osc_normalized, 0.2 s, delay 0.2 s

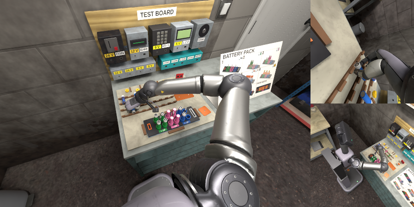R 486 -72 874, 28 -3 -96, 10 100 0, 6, tips 13 26 104, 13 52 105, 5 37 59, -8 34 53. Base. Head -25 52. Camera 119 -34 1386, 56 -26 -79, -42 -91 0

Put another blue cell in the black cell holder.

[-0.097, 0.005, 0.009, 0.022, 0.182, -0.004, 1.00, -0.005, -0.008, 0.004, 0.000, 0.000, 0.000, 0.000, 0.000, 0.000, 0.000, 0.006, -0.010, 0.000, 0.000, 0.000, 0.000, 0.000]
